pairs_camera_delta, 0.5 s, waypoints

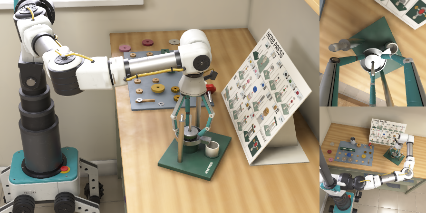R 93 73 1603, -2 84 55, 12 55 -83, 56, tips 0 -34 199, 30 17 200, -30 17 199. Base. Camera 1025, 2 -83 -55

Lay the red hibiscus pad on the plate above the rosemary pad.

position x=+1 y=-51 z=-34 grip=+2 thumb thumb_x=+0 thumb_y=-2 thumb_z=+0 index index_x=+0 index_y=+0 index_z=+0 middle middle_x=-1 middle_y=+1 middle_z=+0 | base forward=+0 left=+0 turn_left=+0.0
